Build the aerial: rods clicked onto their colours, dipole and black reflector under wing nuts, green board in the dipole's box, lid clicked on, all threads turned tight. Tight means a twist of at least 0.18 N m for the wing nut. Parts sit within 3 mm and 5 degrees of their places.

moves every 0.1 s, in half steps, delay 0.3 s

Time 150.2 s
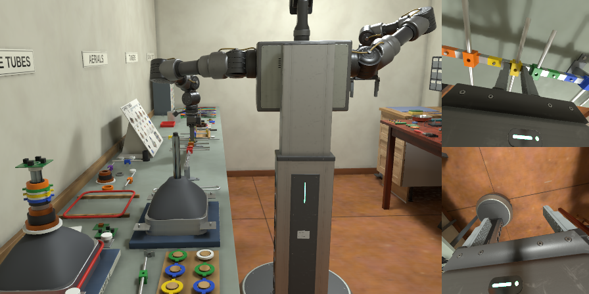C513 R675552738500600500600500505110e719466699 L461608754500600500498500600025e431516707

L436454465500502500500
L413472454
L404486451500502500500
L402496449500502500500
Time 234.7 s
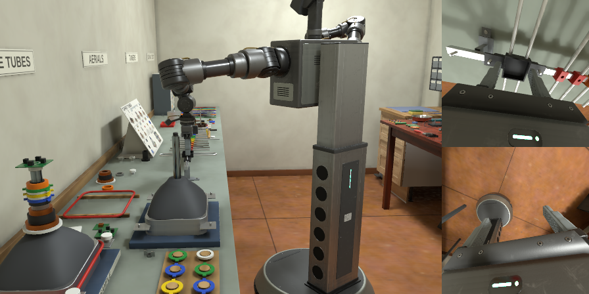C513 R624552808500600500575500566110e682466806 L462603672500600499498501600058e456515616

L478492531500464500500e491506525
L478496531500464500500e488500529
L478496531500462500500e488494533
L478496531500464500500e490496527
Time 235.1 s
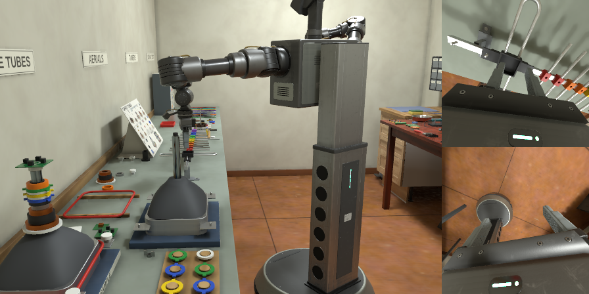C513 R624552808500600500575500566110e682465806 L459597676500600500480500598036e455513618

L480498528500466500500e490492529
L483500524500470500500e493492523
L485498518500476500500e493490519
L492500511
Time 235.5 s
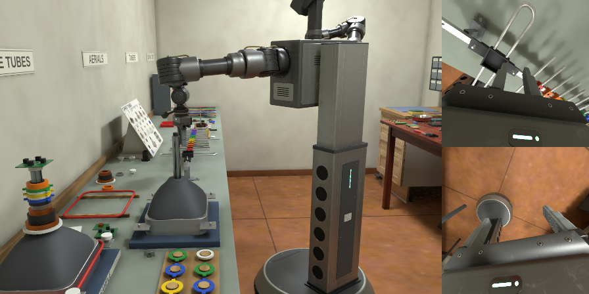C513 R624552808500600500575500566110e682466806 L455597683500600500455500589032e453513625

L497500504
hold
hold
hold
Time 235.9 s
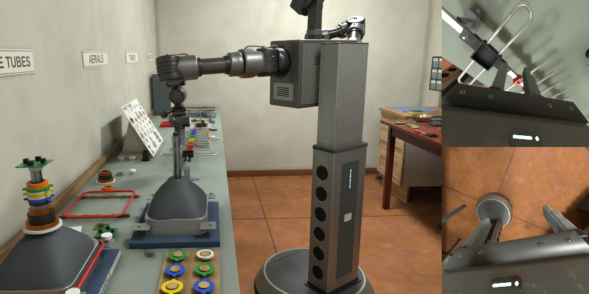C513 R624553808500600500575500566110e682466806 L452597686500600500443501582032e452511629

B503500497
B511500488
B523499475
R499502506 L497502508 B535499461
B546498450
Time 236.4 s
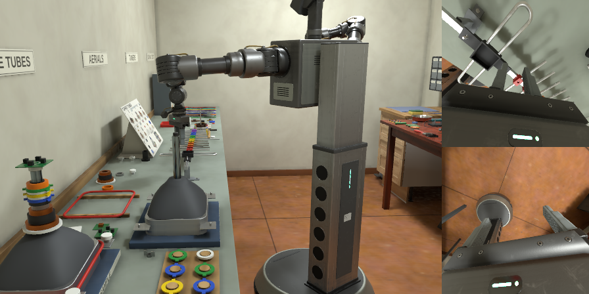C513 R624552809500600500576500566110e682466806 L452597687500600500444500583032e451511629

R501504508 B555497440
L501500506 B562496431
R504502501 B567495427
B570495425
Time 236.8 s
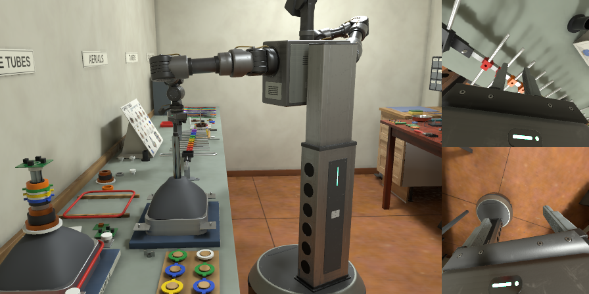C513 R631552819500600500583499556110e688465809 L446597718500600500454500589032e441511655

B568495428
B566496430
B560496435
B553497443
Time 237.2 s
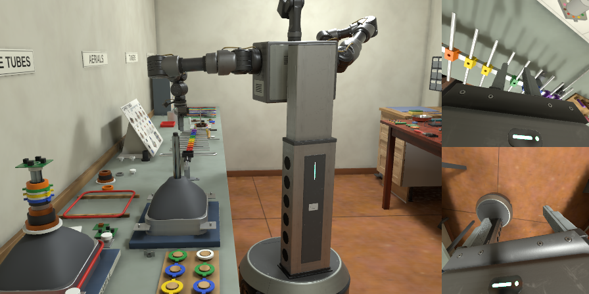C513 R648553835500600500593500538110e701466813 L445597776500600499474501596032e427512714

B545497452
R501498496 L501498494 B534498465
R498498498 L499498494502500500500 B522499477
B509499492
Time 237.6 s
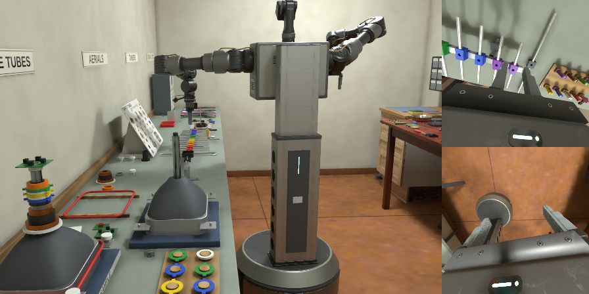C513 R664553846500600500598500520110e713466814 L454597824500600499491501600032e425512770

R495494493 L495498491
L497498492
hold
hold
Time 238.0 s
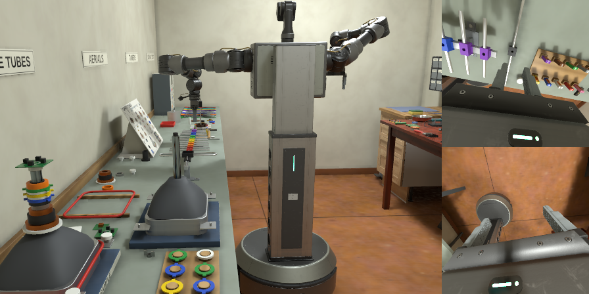C513 R669553850500600500599500515110e718466815 L459597839500600499497501600032e427511791

hold
hold
hold
hold
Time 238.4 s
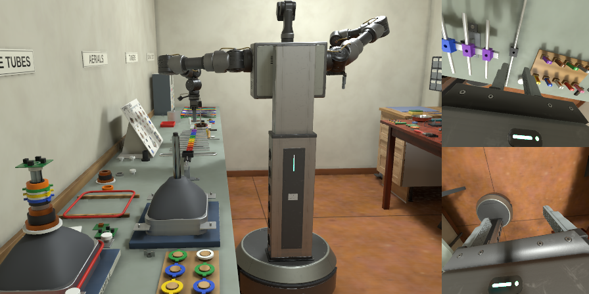C513 R669552849500600500599500515110e717465815 L459597838500600500497500600032e427511790

hold
R502502500
R500500500 L500502498498500500500 B500500500
L497506492496498499500
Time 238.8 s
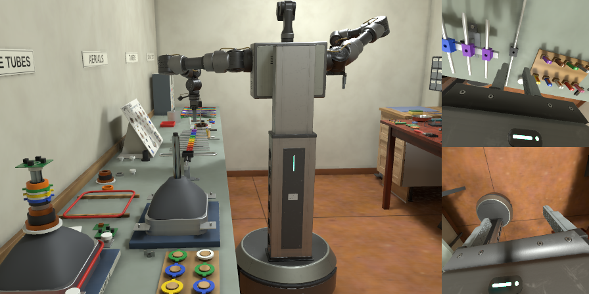C513 R669552849500600500599500515110e717465815 L459597838500600500497500600032e427511790

L493510489494498499500
R500500500 L493512489494498499500e501494506
L497510494494498499500e503492510
L500508498e503496510
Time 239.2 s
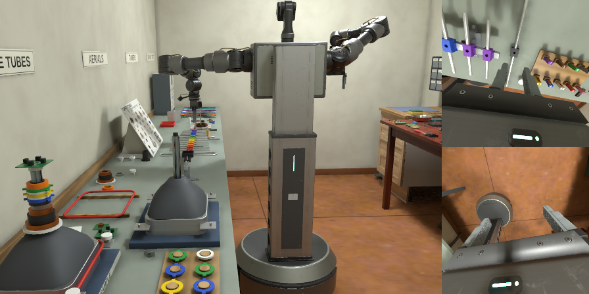C513 R669552849500600500599500515110e717465815 L458598837500600498496502600032e427512791

Le501496506
L500502500
L500500500500500500500
L500500500498500502500
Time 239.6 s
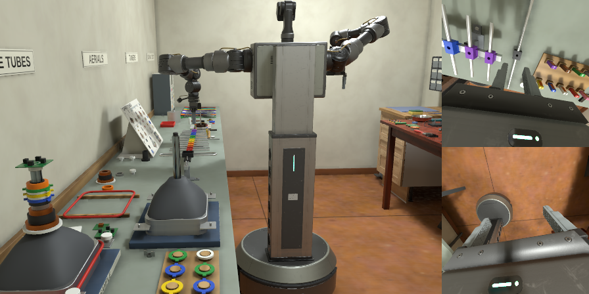C513 R669553849500600500599500515110e717466815 L458600836501600495495505600032e428511792

hold
hold
hold
hold
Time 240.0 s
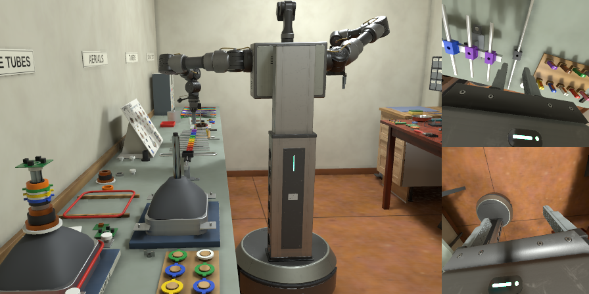C513 R669552849500600500599500515110e717466815 L458600836500600494495506600032e428510792

L502524498
L506550501500502498500
L504582501500504498500
L502598500500506500500e511530524
L500588498
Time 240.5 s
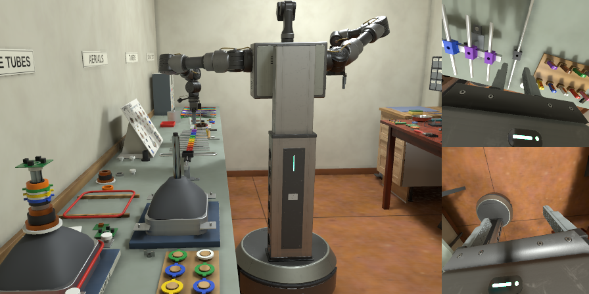C513 R669552849500600500599500515110e717466815 L458601836500600494495506600032e428511793

L500562500502502500500
L500538500
L500524498
L500512500
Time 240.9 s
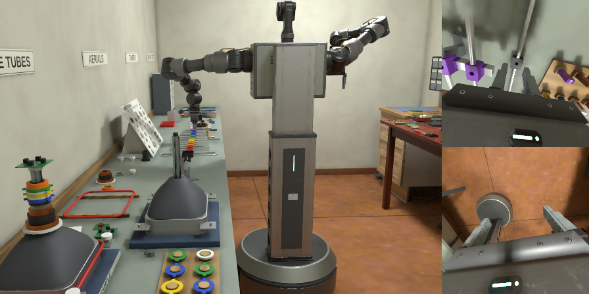C513 R669552849500600500599500515110e717466815 L459619836500600493499507600032e431517798

hold
hold
L500498500500500500468
hold
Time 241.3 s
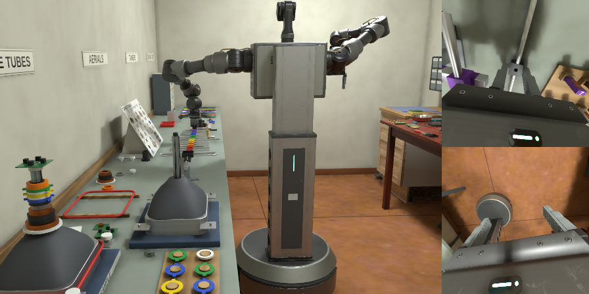C513 R669552849500600500599500515110e717466815 L459625836500600494499506600032e431520799

hold
hold
L500496500
L500476500
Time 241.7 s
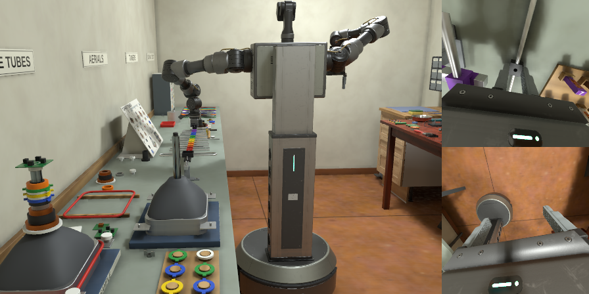C513 R669552849500600500599500515110e717466815 L459625836500600494499506600025e431520799

L502452500
L506424503500502500500
L513406508500506500500
L530402520500510498500
L548412533502516498500e510458532
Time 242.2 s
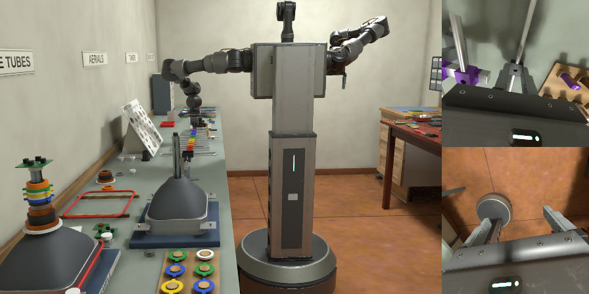C513 R669552849500600500599500515110e717466815 L459620837500600494499506600025e430518798

Re500498500 L567432545502520498500e526450560
L580450553502520500500e540444582
L585470558502520500500e549452589
L587484558504518499500e557470586
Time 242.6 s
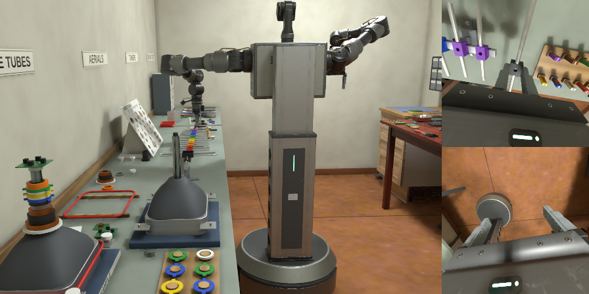C513 R669552849500600500599500515110e717466815 L464602840501600496505504600025e430510798

L589496558504518499500
L587498558504518499500
L576500550504516499500
L558500538502512498500
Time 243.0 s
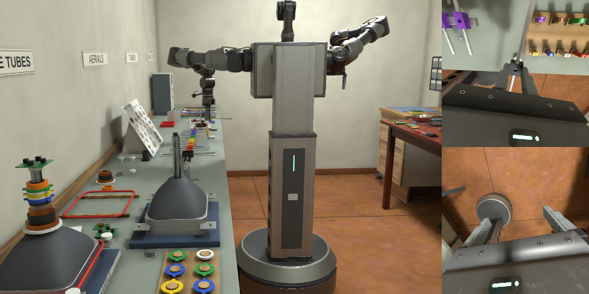C513 R669553849500600500599500515110e717465815 L478595850500600497518503598025e440501815

L532500520502508500500
hold
hold
L498500498
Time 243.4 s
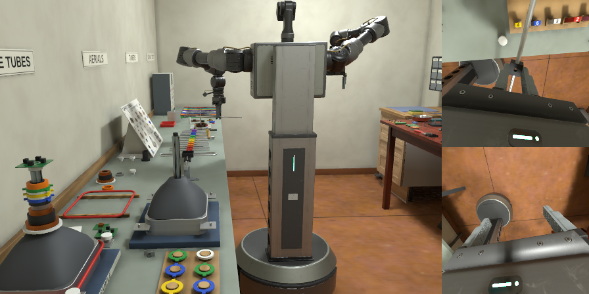C513 R669552849500600500599500515110e717465815 L496594861501600500530500595025e451501829

hold
B499500500
B495500500
B488500499
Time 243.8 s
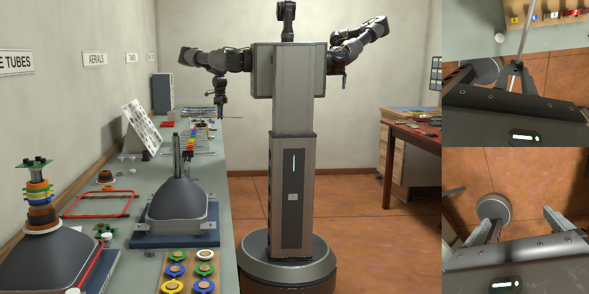C513 R669552849500600500599500515110e717465815 L497594862500600500531500595025e452501830

B481500498
B474500497
L501496496 B469500496
B463500496
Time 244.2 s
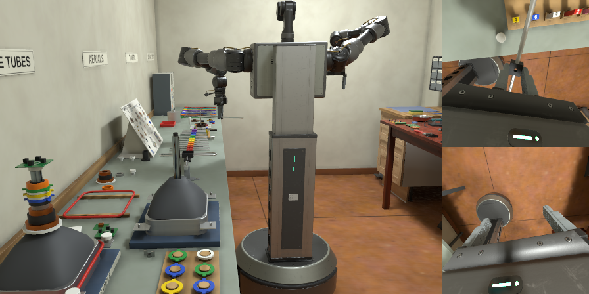C513 R669553848500600500599500515110e717465813 L497595860500600500531500595025e452501828

B457500496
B451500496
B446500495
B442501495
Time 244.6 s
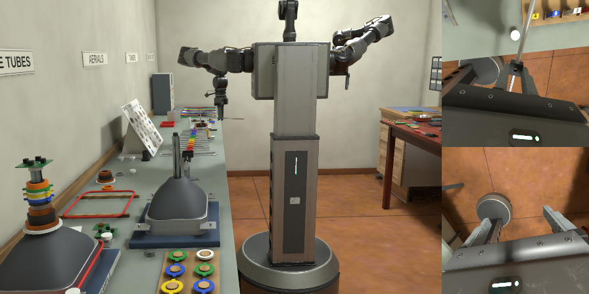C513 R670552834500600500599500514110e718465801 L498594848500600500532500595025e453501816

B438501496
B434500497
B431500498
B428500496
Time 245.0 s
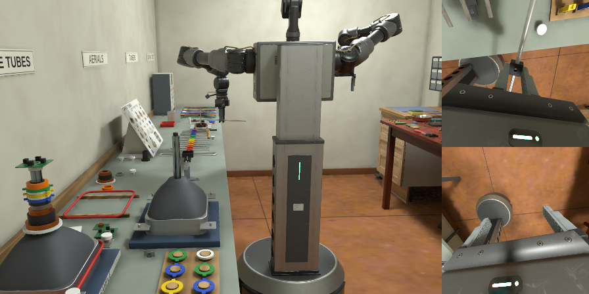C513 R672552811500600500599500513110e719465777 L500594828500600500533500594025e454501796

B425501495
B424501495
B423501496
B422500497
